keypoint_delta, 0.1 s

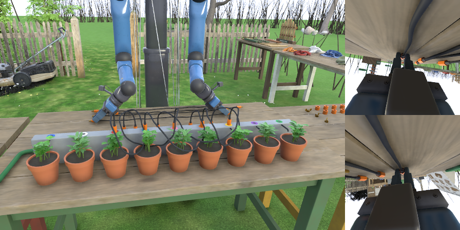R -369 500 1072, -73 67 -14, 18 0 -98, 12. L 296 500 1187, 73 67 12, -17 0 99, 12. Base. Camera 518, 1 40 91, 100 -2 0

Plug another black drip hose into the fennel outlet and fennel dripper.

R499484497505504489500503512 L501484498500504487496503511 B500500500
